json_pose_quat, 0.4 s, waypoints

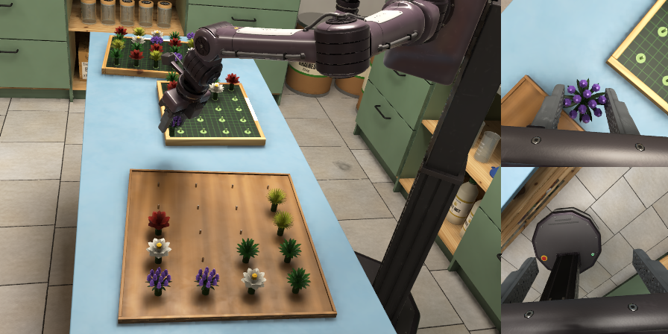R 308 -155 205, 0 0 -100, 0 -100 0, 110. L 540 425 120, 40 -12 -91, -30 -95 0, 45. Base. Camera -7 1368 780, 27 -77 -57, -90 -42 14
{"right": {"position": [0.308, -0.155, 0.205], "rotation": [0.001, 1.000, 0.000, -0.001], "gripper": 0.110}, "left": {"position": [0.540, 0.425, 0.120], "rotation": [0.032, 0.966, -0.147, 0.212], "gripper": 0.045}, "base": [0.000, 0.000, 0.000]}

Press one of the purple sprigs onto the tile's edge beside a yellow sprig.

{"left": {"position": [0.607, 0.278, 0.119], "rotation": [0.026, 0.969, -0.125, 0.212], "gripper": 0.032}, "base": [0.000, 0.000, -0.001]}
